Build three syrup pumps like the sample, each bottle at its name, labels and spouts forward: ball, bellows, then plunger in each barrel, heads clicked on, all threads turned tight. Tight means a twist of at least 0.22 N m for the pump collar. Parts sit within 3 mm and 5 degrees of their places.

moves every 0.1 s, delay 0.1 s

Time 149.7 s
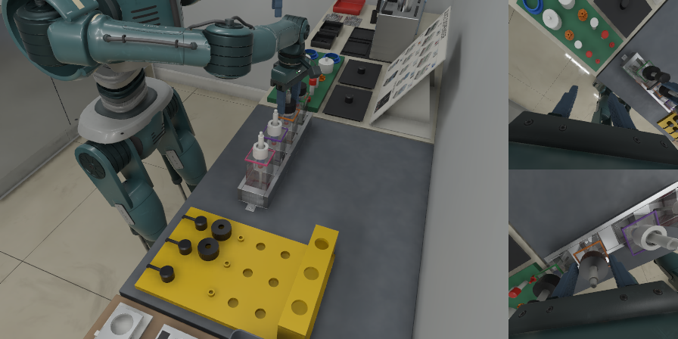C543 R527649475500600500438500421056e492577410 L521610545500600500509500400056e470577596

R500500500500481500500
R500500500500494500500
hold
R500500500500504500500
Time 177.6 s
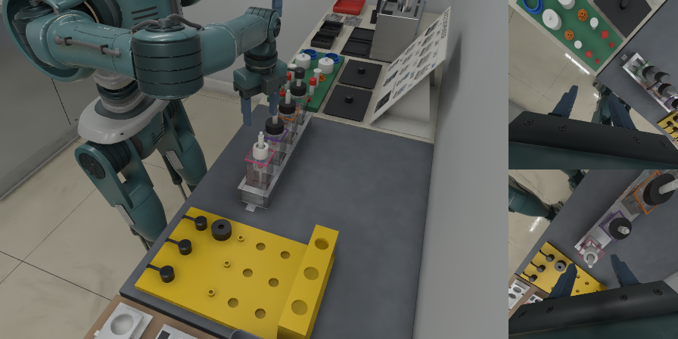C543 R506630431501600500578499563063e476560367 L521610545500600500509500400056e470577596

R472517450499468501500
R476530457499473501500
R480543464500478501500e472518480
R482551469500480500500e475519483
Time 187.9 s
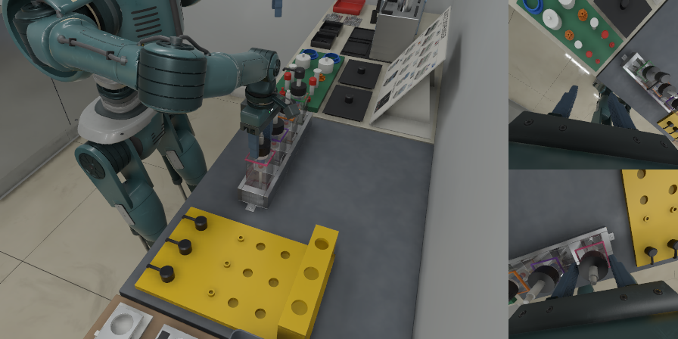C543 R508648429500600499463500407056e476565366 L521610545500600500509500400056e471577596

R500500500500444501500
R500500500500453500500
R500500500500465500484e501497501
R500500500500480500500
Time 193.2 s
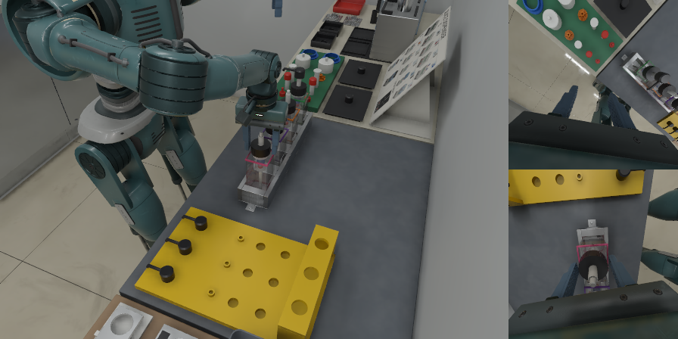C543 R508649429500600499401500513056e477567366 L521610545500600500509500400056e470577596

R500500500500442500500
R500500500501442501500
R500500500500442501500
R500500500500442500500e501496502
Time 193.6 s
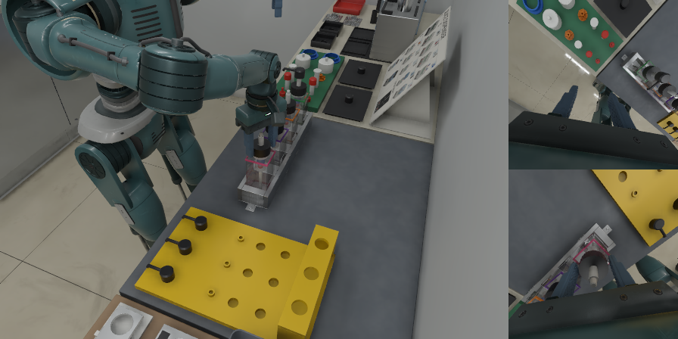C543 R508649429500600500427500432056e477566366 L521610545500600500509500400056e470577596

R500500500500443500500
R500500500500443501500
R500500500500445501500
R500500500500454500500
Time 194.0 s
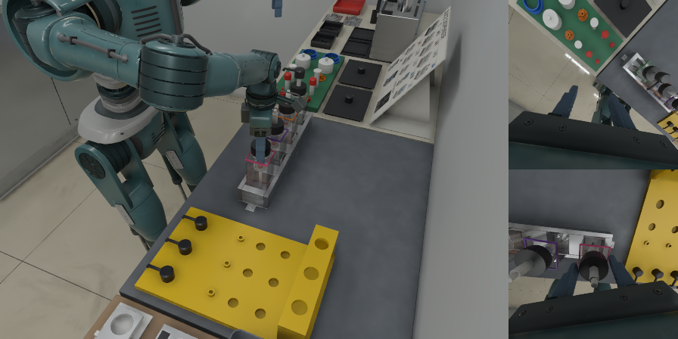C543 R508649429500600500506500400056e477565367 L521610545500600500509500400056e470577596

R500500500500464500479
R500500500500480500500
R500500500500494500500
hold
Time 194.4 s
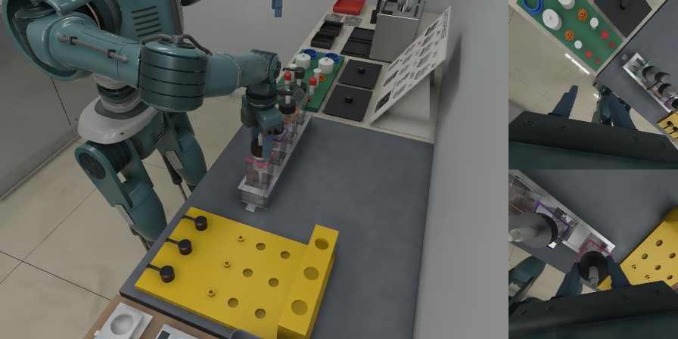C543 R508649429500600500547500412046e477565367 L521610545500600500509500400056e470577596

hold
hold
R500500500500523500500e500497500
R500500500500546500500
R500500500500554500500
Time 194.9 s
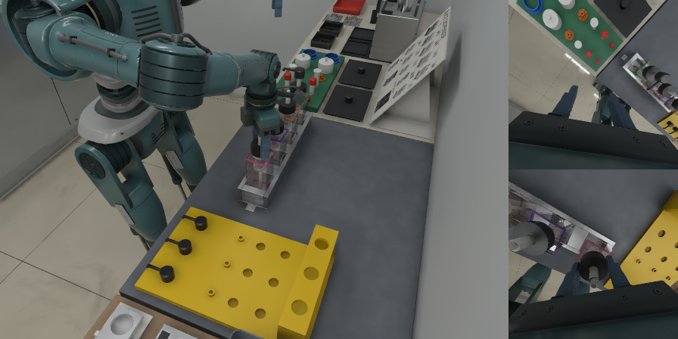C543 R508649429500600500525500403046e477565367 L521610545500600500509500400056e470577596

R500500500500554500500
R500500500500554499500
R500500500500554499500e500499500
R501500500500555500500
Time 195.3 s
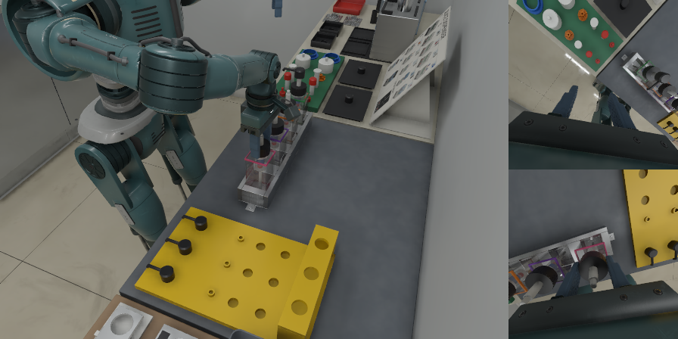C543 R508649429500600500446500416046e477566366 L521610545500600500509500400056e470577596

R501500500500555500500
R500500500500555499500
R500500500500554499500e499500499
R501500500499554499500
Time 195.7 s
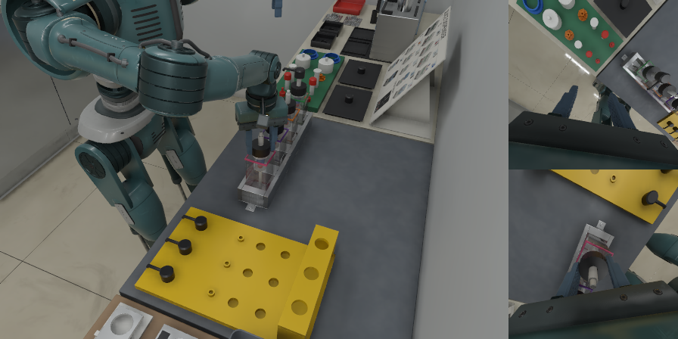C543 R508649429500600500401500484046e476567366 L521610545500600500509500400056e470576596

R501500501499555499500
R501500500500554499500
R501500500500555499500
R501500500500554499500e500499500
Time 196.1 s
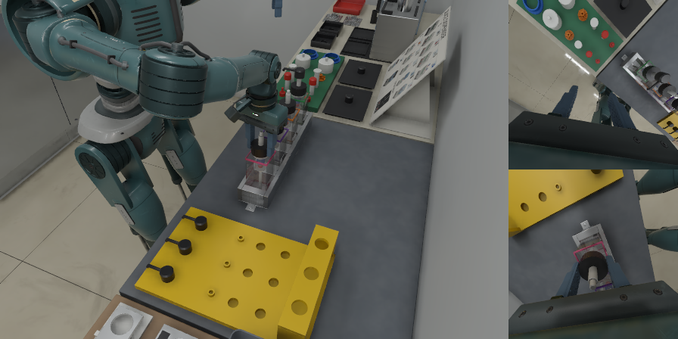C543 R508650429499600500416500554046e476568366 L521610545500600500509500400056e470577596

R500500500499555499500
R500500500499554499500
R500500500500555499500
R501500499500555499500
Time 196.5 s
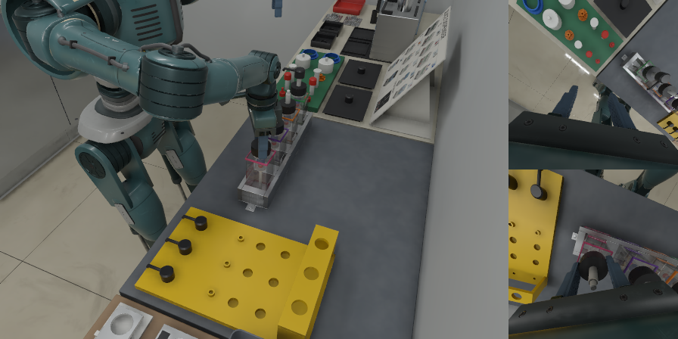C543 R508650429500600500484500599046e476568366 L521610545500600500509500400056e470576596

R501500499499554500500e500501501
R500500500499555500500
R500500500499553499500
R500500500500546499500
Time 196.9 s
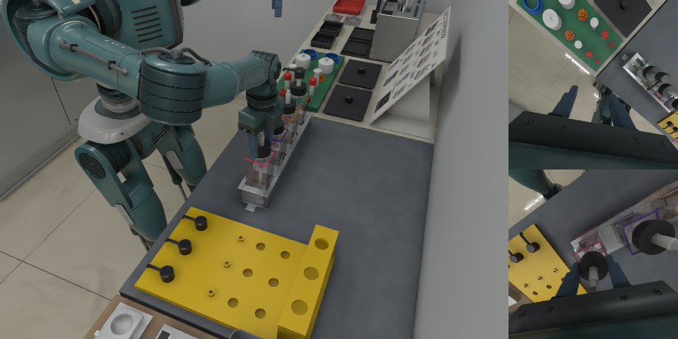C543 R508650429500600500570501572046e476570366 L521610545500600500509500400056e470577596

R500500499500536500500
R500500500500528500500
R500500500499522500500
R501500500500519500500
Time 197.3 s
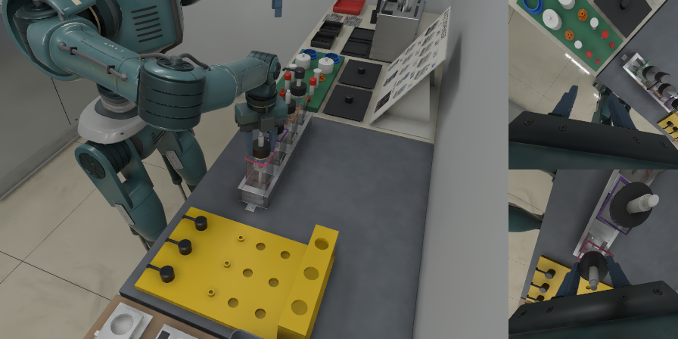C543 R508650429500600500595500530046e476571365 L521610545500600500509500400056e470577596

R501500500500516500500e501498501
R501500500500510500500
R500500501
hold
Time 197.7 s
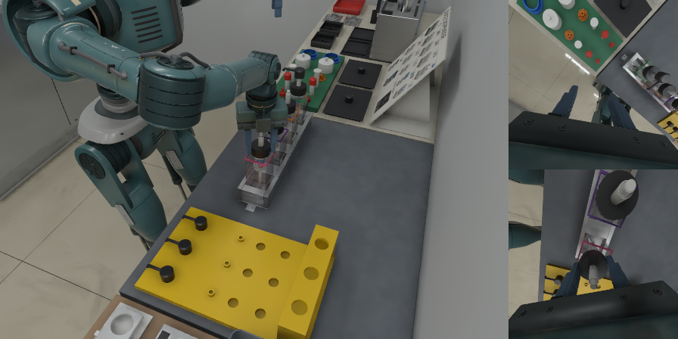C543 R508650429500600499599500513046e476571365 L521610545500600500509500400056e470577596

hold
R500500501500498500500
R500500501500496500514
hold
R500500500501499500500
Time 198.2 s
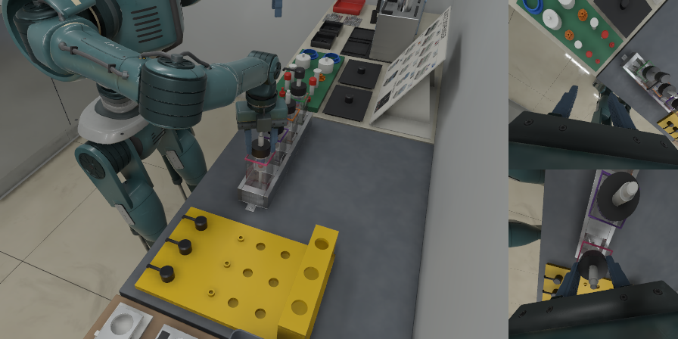C543 R508650429500600499599500515050e476571365 L521610545500600500509500400056e470577596

hold
hold
hold
R500487500
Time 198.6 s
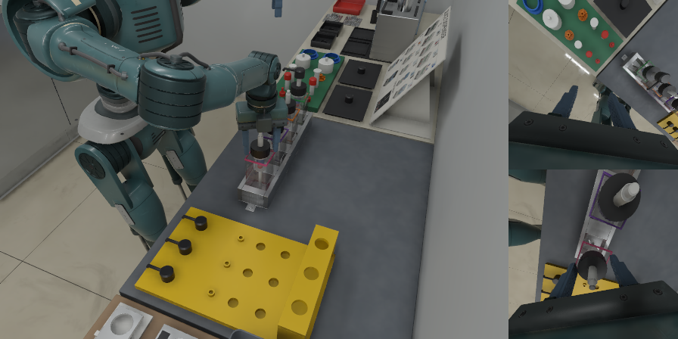C543 R508650429500600500599500516060e476571365 L521610545500600500509500400056e471577596

R500471500
R499458499
R495454496500497500484
R481470484500487500500
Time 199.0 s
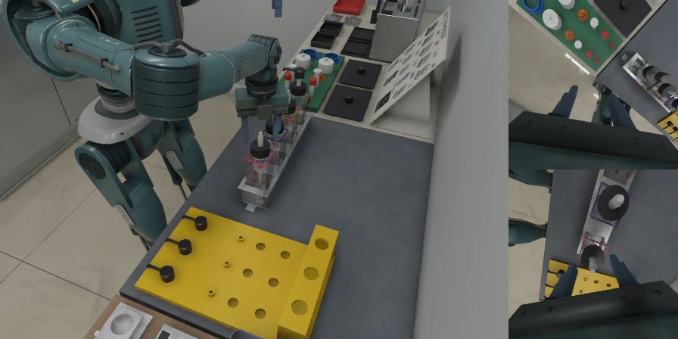C543 R508639429500600500599500516060e474565364 L521610545500600500509500400056e470577596

R467493471500478500500
R463515467500476500500e466504469
R464529469500477501500
R469539474500480501500
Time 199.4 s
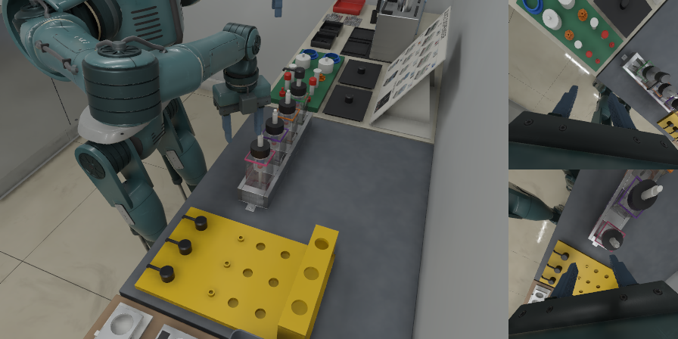C543 R496634418501600500591499542054e462562353 L521610545500600500509500400056e470577596

R473545477500482501500
R475545478499483500500
R475545478499484500500e479517489
R474544479500484500500
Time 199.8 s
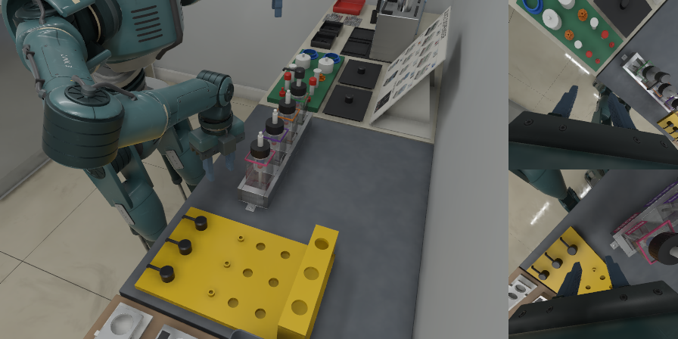C543 R483652408500600500574500567044e451571345 L521610545500600500509500400056e470577596

R477540480500485500500
R481532484500488500500
R488522489500492500500e483516496
R494511495
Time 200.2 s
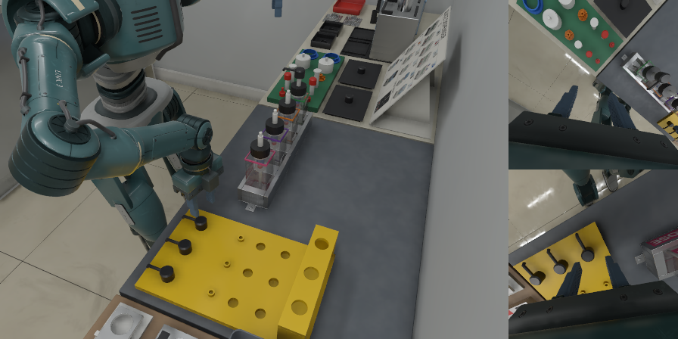C543 R473670399500600500558500582044e442578341 L521610545500600500509500400056e470577596

R498503498
R500500500500500500500
hold
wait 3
R501510500
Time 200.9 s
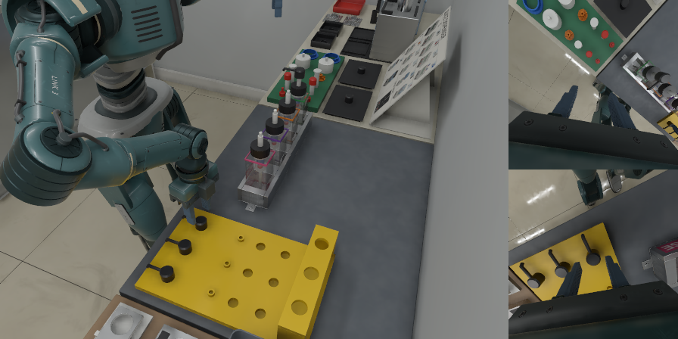C543 R472673398500600500555500583044e439581341 L521610545500600500509500400056e470577596

R501519500
R500521499
R500517500
R500510500
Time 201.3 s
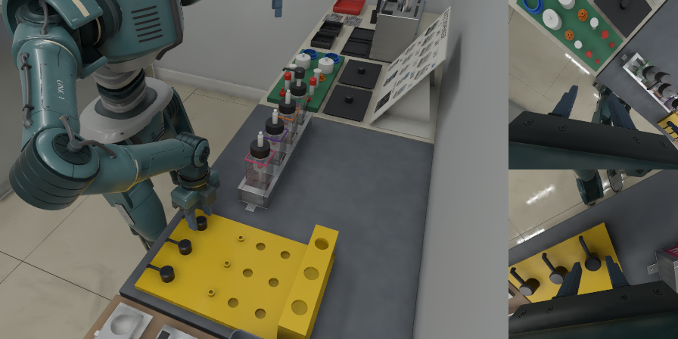C543 R472679398500600500555500583044e440585342 L521610545500600500509500400056e470577596

hold
hold
R500499500500500500477
hold
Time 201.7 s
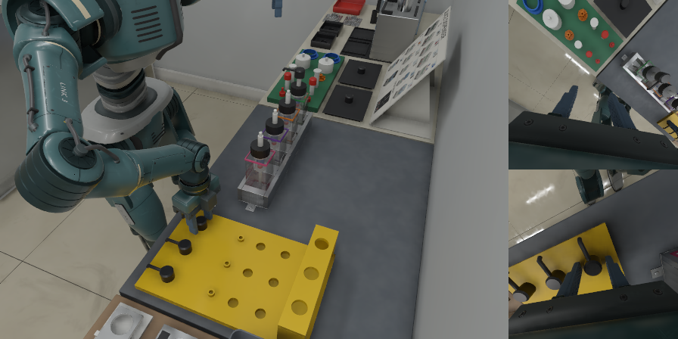C543 R472682398500600500555500583044e441586342 L521610545500600500509500400056e470577596

R500500500
hold
hold
hold
R500487500500500500490
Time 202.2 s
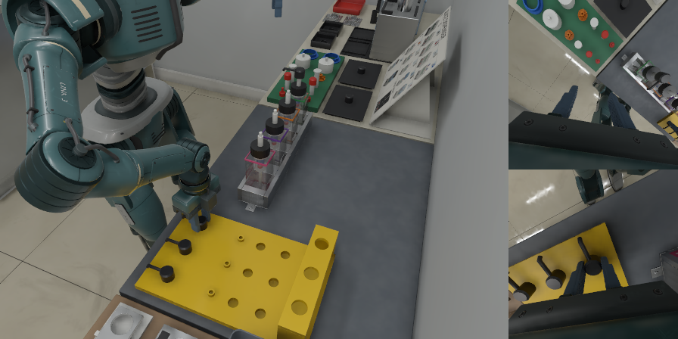C543 R472681398500600500555500583029e441586342 L521610545500600500509500400056e470577596

R500472501e495484495
R505459507e502478497
R510452514e509477500
R515452521e519479505
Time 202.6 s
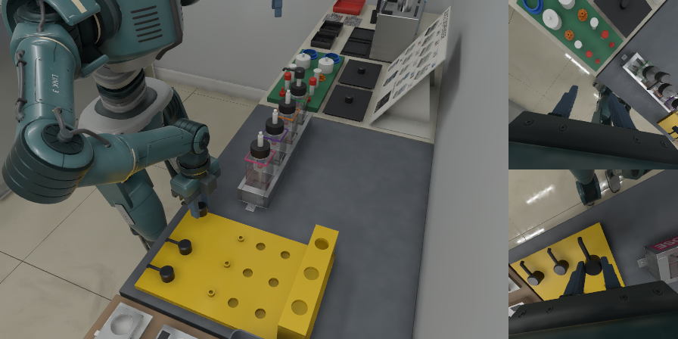C543 R474668400501600500555500583029e440580341 L521610545500600500509500400056e470577596

R519454526
R521455529
R522455530
R522456530e532477520
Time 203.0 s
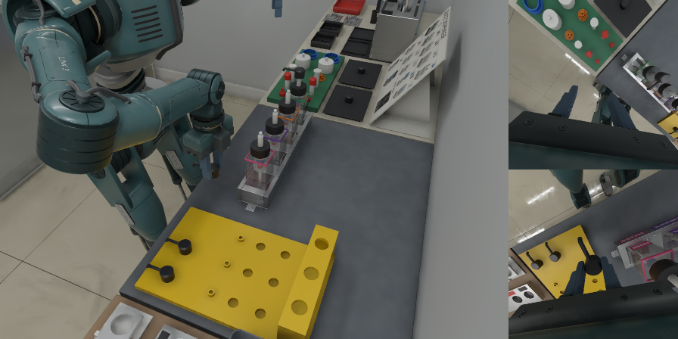C543 R482647411500600500555500583029e450571344 L521610545500600500509500400056e470577596

R523459531e532476523
R526468536e535483528
R530478542e538488534
R532487545
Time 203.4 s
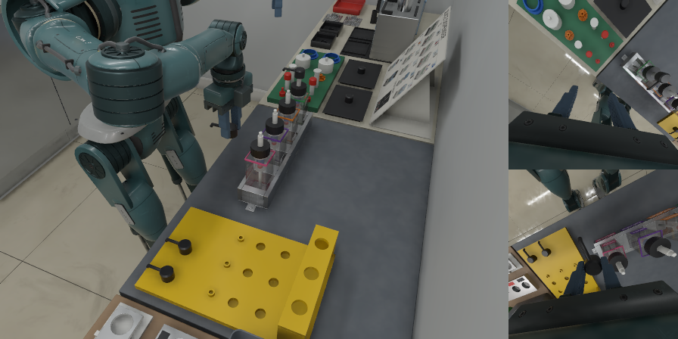C543 R493631426500600500555500583029e465562355 L521610545500600500509500400056e470577596

R533492546
R533494546
R534495546
R534495545
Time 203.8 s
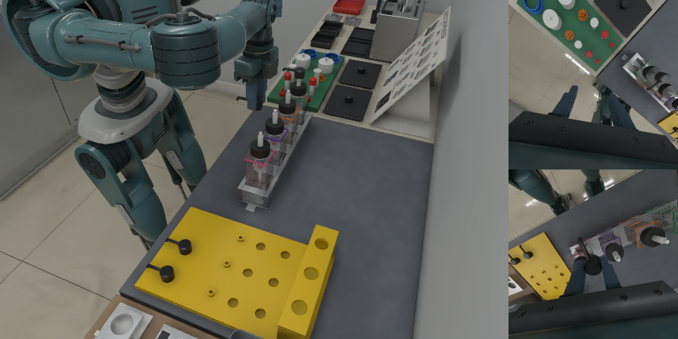C543 R507627447499600499555501583029e481560374 L521610545500600501509500400056e470577596

R534495546501501499500
R533495544
R530495541
R524496533
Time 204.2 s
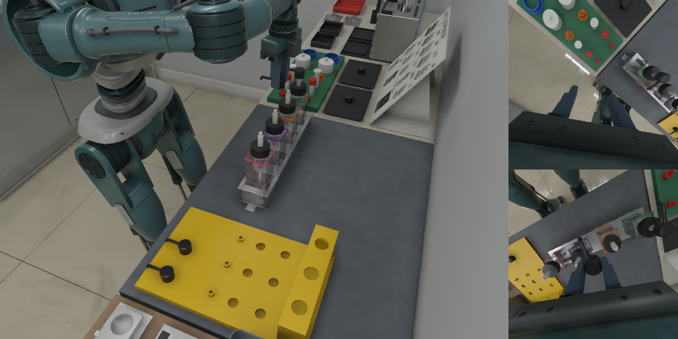C543 R521624467499600500556501583029e490562396 L521610545500600501509500400056e470577596

R517498522
R510499509
R504500502
hold
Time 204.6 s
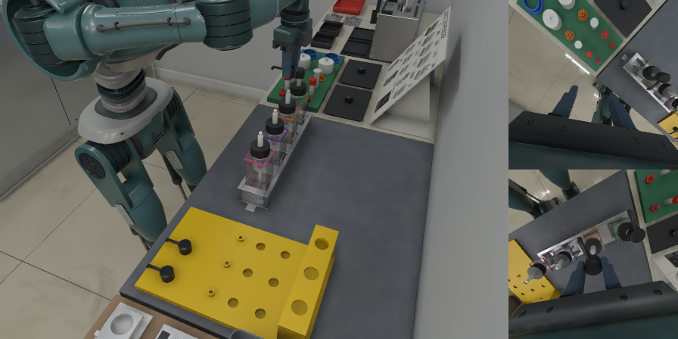C543 R527623475500600500556500583029e492562408 L521610545500600500509500400056e470577596

hold
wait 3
R500511499
R499522499500501500500
R499523500
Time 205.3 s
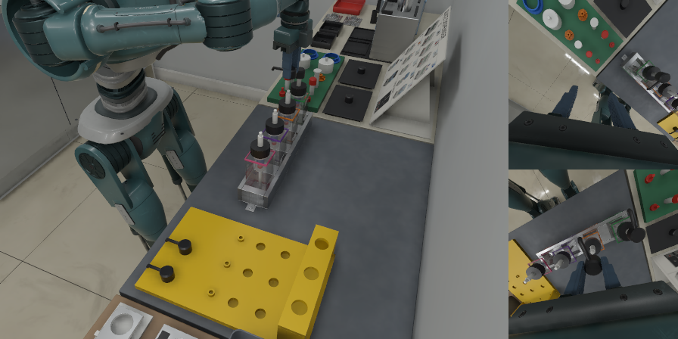C543 R527625475500600500556500583029e492563408 L521610545500600500509500400056e470577596

R500518500
R500513500
R500510500
R500509500
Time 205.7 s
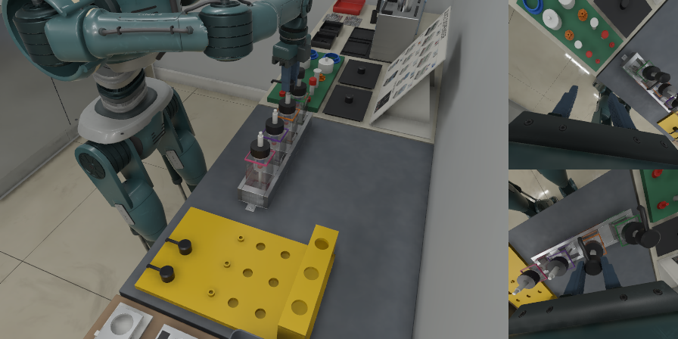C543 R527634475500600500557500582029e493568409 L521610545500600500509500400056e470577596

R500510500
R500513500
R500514499
R501512499
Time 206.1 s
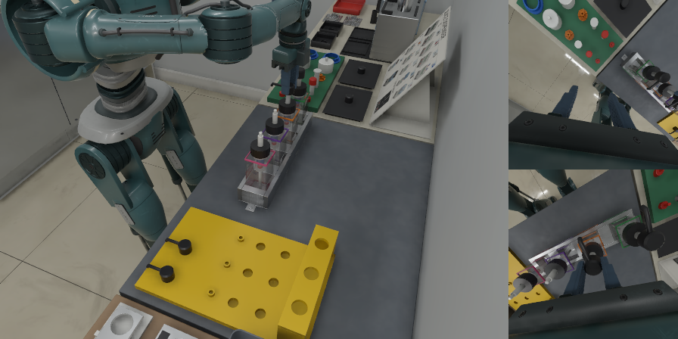C543 R527636475500600500557499582029e493569409 L521610545500600500509500400056e470577596

R501509499
R500505499
R500499499
R500494499
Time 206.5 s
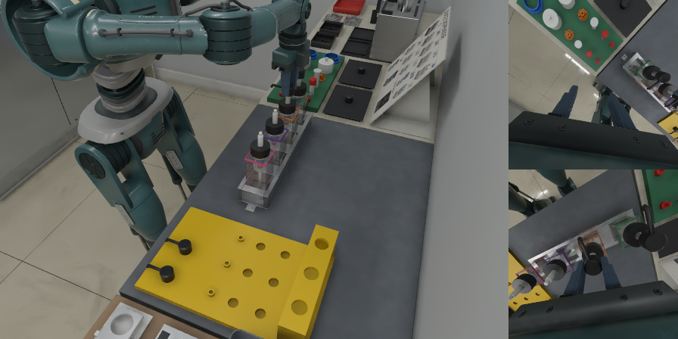C543 R527637475500600501557499582029e493569409 L521610545500600500509500400056e470577596

R500489500
R500491500
hold
hold
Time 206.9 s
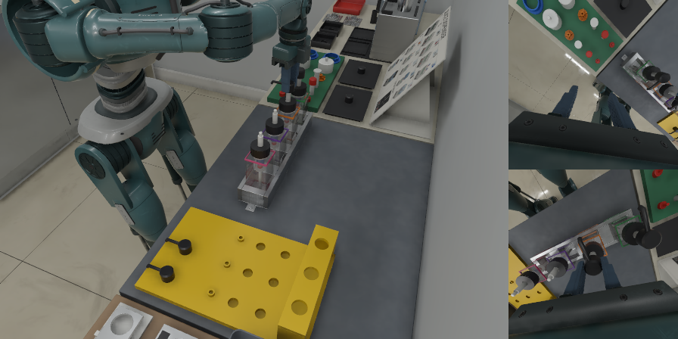C543 R527634475500600500557500582029e493568409 L521610545500600500509500400056e470577596

hold
hold
R500504500
R500508500
R500508500
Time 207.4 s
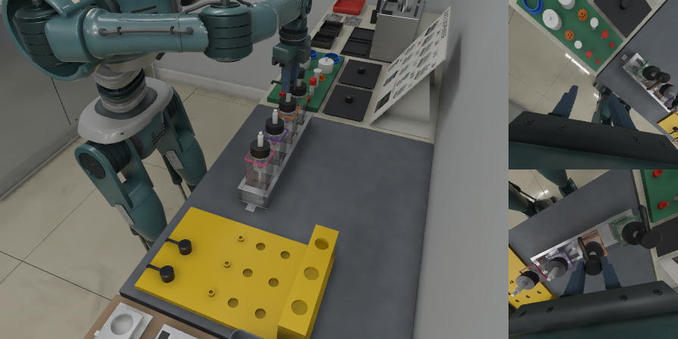C543 R527635475500600500557500582029e493568409 L521610545500600500509500400056e470577596

R500504500500500500515
R500502500
hold
hold
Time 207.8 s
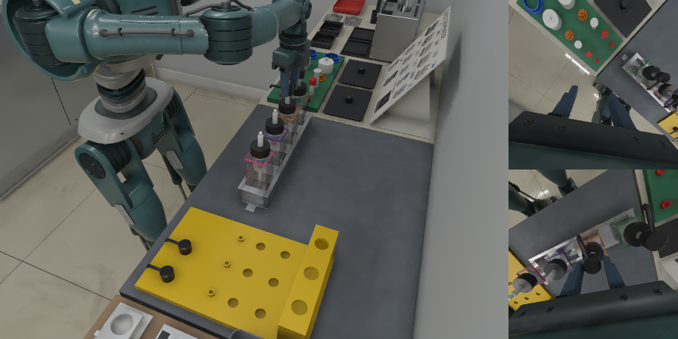C543 R527637475500600500557500582041e493569409 L521610545500600500509500400056e470577596

hold
hold
R500485500
R498471497
R487474481
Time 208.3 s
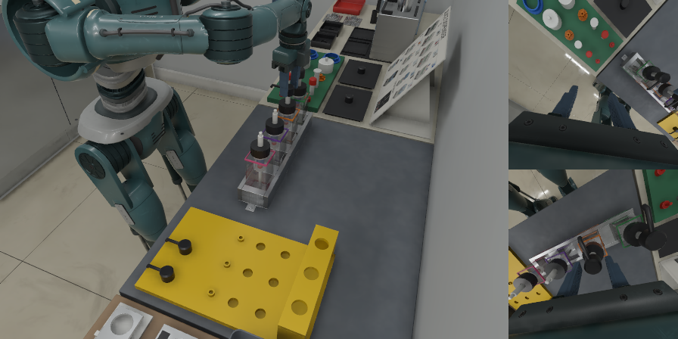C543 R527634475500600500557500582044e493568409 L521610545500600500509500400056e470577596

R476485464
R469496453
R466503449
R465507448
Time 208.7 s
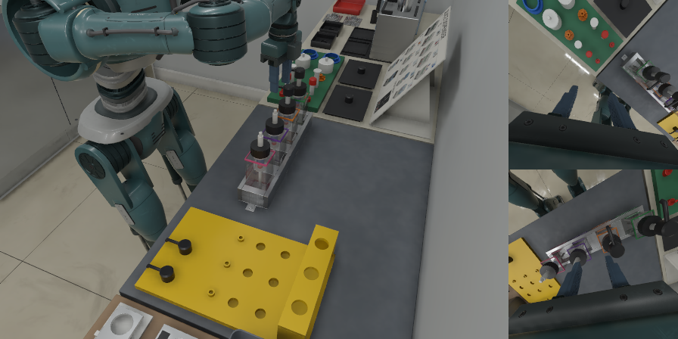C543 R518627462501600501557499582044e489562392 L521610545500600500509500400056e470577596

R466508449
R466508449499499501500
R465509448
R466514450
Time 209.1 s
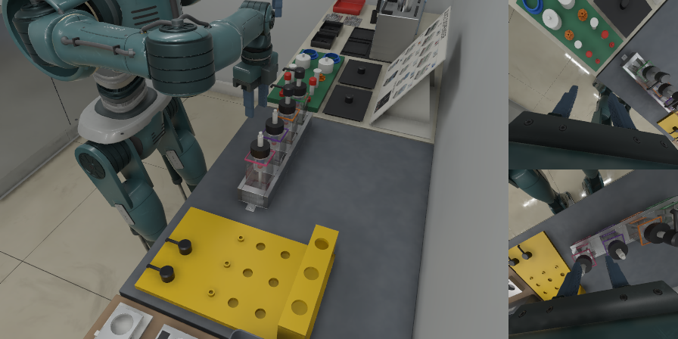C543 R503630439501600500556499583044e478562368 L521610545500600500509500400056e470577596

R467522452e459507459
R470529455e458511464
R471535457e458516470
R472538459e457517473
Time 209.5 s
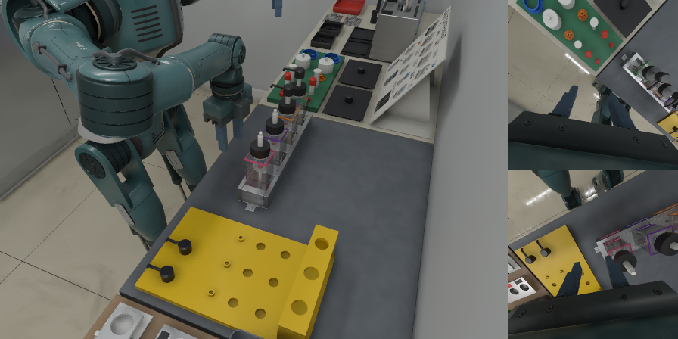C543 R489639417500600500556500583044e460565350 L521610545500600500509500400056e470577596

R473537459500499500500
R472537459
R472537459
R473537460
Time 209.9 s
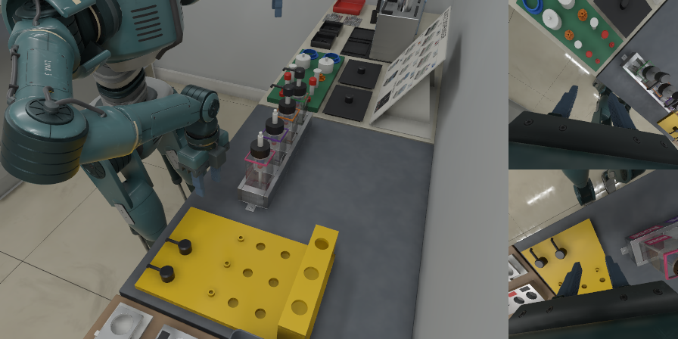C543 R477655399500600501555499583044e439573340 L521610545500600500509500400056e470577596

R474535462
R479527470
R486518479e478505499
R493510489e488505500
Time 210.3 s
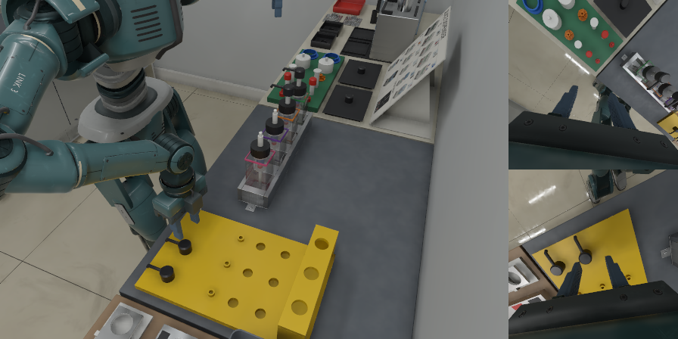C543 R466670383500600501555499583044e420577337 L521610545500600500509500400056e470577596

hold
hold
hold
hold
hold
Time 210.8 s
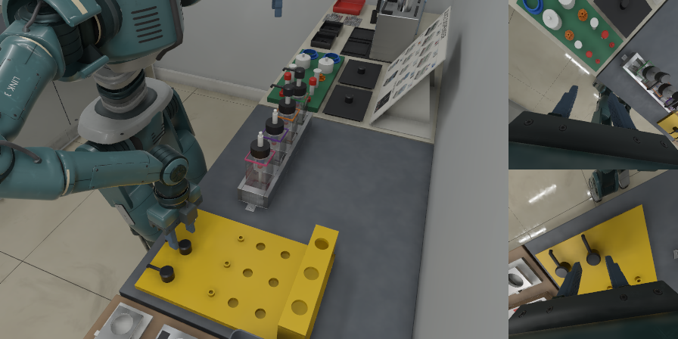C543 R465672381500600500555500583044e417578336 L521610545500600500509500400056e471577596

hold
R501510500500499500500
R502520499
R501521499
R500517500
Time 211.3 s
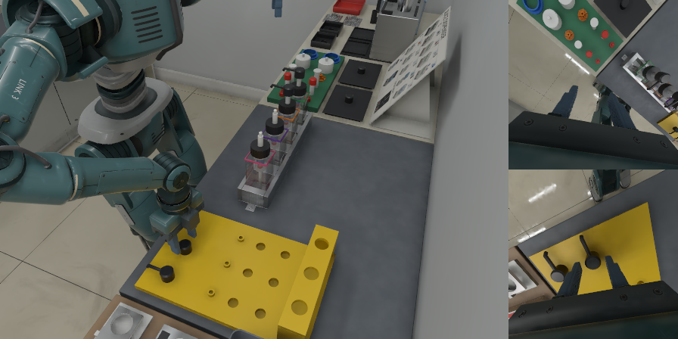C543 R465678380500600500554500584044e419580337 L521610545500600500509500400056e471577596

R499509500
hold
R500500500
R500500500500500500477
hold
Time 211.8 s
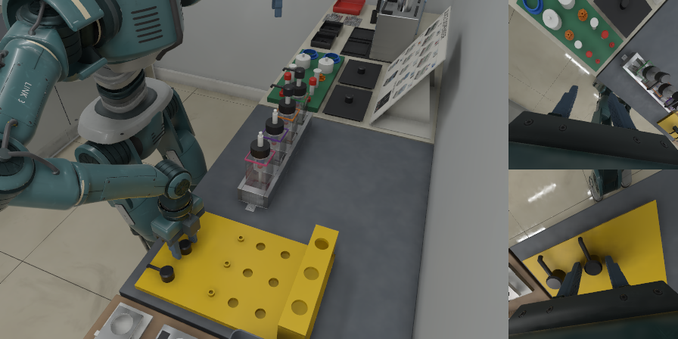C543 R465681380500600500555500584044e421582337 L521610545500600500509500400056e471577596

hold
hold
hold
hold
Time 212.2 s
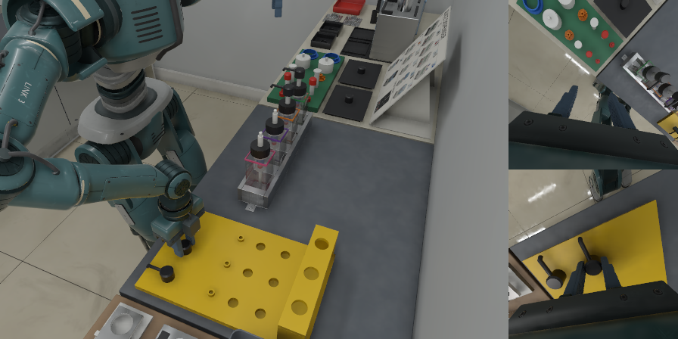C543 R465681380500600500555500584029e421582337 L521610545500600500509500400056e471577596

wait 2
R500486500
R502471502
R507460509
R513455518e509485499
